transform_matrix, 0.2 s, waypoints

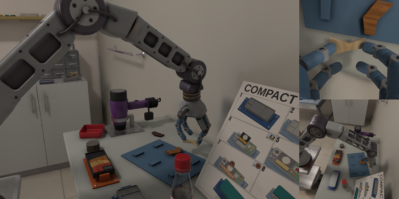R 965 79 71, 14 9 -99, -52 86 0, 41, tips 18 -28 146, 18 29 147, -18 20 145, -18 -21 145. Base. Camera 498 -600 436, 38 88 -27, 92 -40 -1
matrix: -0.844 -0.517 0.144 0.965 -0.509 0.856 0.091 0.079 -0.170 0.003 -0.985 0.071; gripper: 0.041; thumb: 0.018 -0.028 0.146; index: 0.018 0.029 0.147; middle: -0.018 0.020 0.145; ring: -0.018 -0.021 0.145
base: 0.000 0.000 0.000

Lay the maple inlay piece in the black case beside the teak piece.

matrix: -0.964 -0.218 0.152 0.923 -0.214 0.976 0.038 0.084 -0.157 0.004 -0.988 0.073; gripper: 0.026; thumb: 0.018 -0.022 0.145; index: 0.018 0.020 0.145; middle: -0.018 0.019 0.145
